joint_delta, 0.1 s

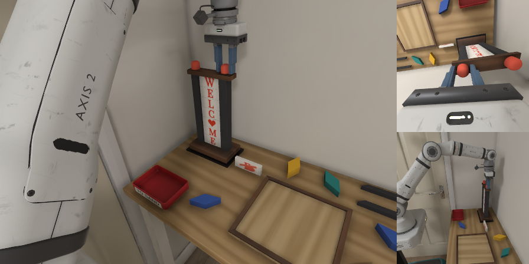R joints -10 37 66 0 77 -160, 691 115 327, 0 0 -100, 16 99 0, 35. Torso joints 536. Base. Camera 113 -180 526, 68 49 -54, 54 -84 -8

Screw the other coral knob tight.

R500501498500502425465 B500500500
